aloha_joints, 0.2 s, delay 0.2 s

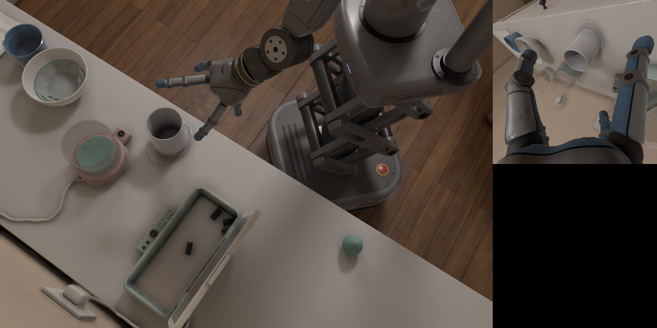R joints -29 25 121 -93 25 33, 459 135 202, 66 -11 -74, 16 99 0, 126, tips 0 -73 123, 93 0 112, 0 73 123, -93 0 112. Torso joints 272. Camera 451 545 950, -7 -33 -94, -98 20 0
[-0.505, 0.436, 2.107, -1.627, 0.428, 0.584, 1.00, 0.000, -0.073, 0.123, 0.093, 0.000, 0.112, 0.000, 0.073, 0.123, -0.093, 0.000, 0.112, 0.272]

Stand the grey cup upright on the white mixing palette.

done
